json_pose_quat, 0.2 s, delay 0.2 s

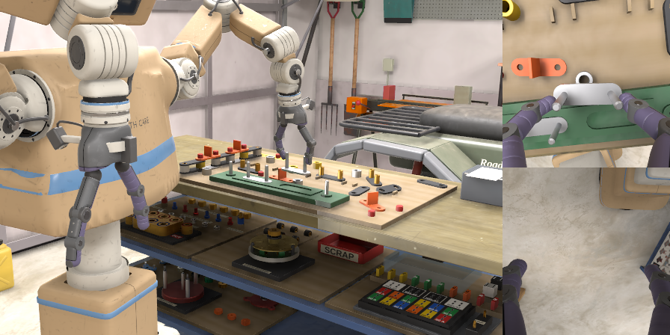R 309 -354 188, 0 0 -100, 0 100 0, 126, tips 0 -74 146, 0 74 147. L 229 560 99, 6 17 -98, 94 -34 0, 68, tips 0 44 146, 0 -41 147. Base. Camera 787 -984 469, -39 89 -24, 91 41 1
{"right": {"position": [0.309, -0.354, 0.188], "rotation": [0.000, 0.000, -1.000, 0.001], "gripper": 0.126, "thumb": [0.000, -0.074, 0.146], "index": [0.000, 0.074, 0.147]}, "left": {"position": [0.229, 0.560, 0.099], "rotation": [0.053, -0.815, -0.572, -0.075], "gripper": 0.068, "thumb": [0.000, 0.044, 0.146], "index": [0.000, -0.041, 0.147]}, "base": [0.000, 0.000, 0.000]}

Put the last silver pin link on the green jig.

{"right": {"position": [0.309, -0.355, 0.187], "rotation": [0.000, 0.000, -1.000, 0.000]}, "left": {"position": [0.252, 0.499, 0.086], "rotation": [0.052, -0.793, -0.604, -0.068], "gripper": 0.053, "thumb": [0.000, 0.034, 0.145], "index": [0.000, -0.026, 0.145]}}
